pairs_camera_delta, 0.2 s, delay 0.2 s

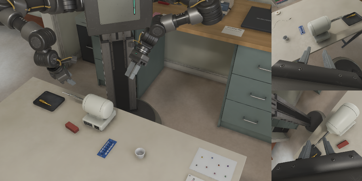R -299 -54 1372, 28 36 89, 45 77 -45, 40. L -29 -75 1444, -47 88 10, -44 -33 83, 40. Base. Camera 1876, -3 -75 -66

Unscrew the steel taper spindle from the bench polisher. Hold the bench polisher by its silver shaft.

R: position x=-27 y=+37 z=+13 rotation rx=+11.0 ry=+7.4 rz=+13.8 | L: position x=-89 y=+30 z=+22 rotation rx=-19.2 ry=+12.3 rz=+6.8 | base forward=+0 left=+0 turn_left=+0.0
